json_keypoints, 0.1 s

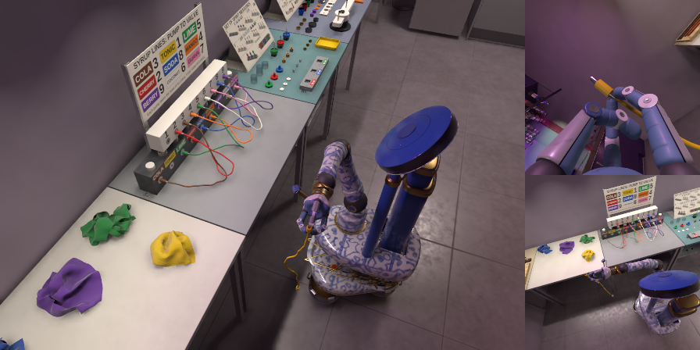R 145 568 1200, -7 97 23, -1 23 -97, 17, tips 0 28 100, 10 4 147, -9 4 147. Base. Camera 9 1226 2169, 27 -62 -74, -92 -39 -1
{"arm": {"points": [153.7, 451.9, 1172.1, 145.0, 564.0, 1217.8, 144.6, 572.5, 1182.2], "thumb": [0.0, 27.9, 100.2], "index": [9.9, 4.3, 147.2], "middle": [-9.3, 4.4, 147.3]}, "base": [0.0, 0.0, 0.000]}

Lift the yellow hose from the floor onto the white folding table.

{"arm": {"points": [153.7, 452.1, 1195.8, 144.9, 565.9, 1234.3, 144.7, 571.0, 1213.2], "thumb": [0.0, 27.8, 100.2], "index": [-0.6, 2.2, 142.6], "middle": [1.8, 2.6, 142.3]}, "base": [-0.3, 0.0, 0.000]}
